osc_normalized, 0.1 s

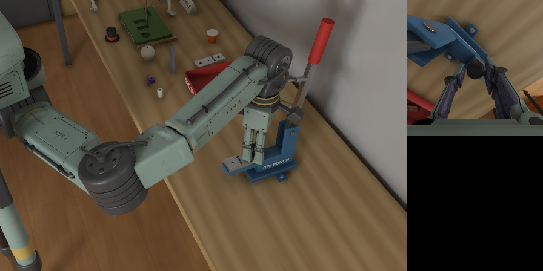R 600 -337 80, 0 0 -100, -87 -48 0, 36. Base. Camera -2 -875 927, 45 54 -71, 78 -63 1

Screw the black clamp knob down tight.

[0.000, 0.000, 0.000, 0.000, 0.000, -0.025, 1.00, 0.000, 0.000, 0.000]
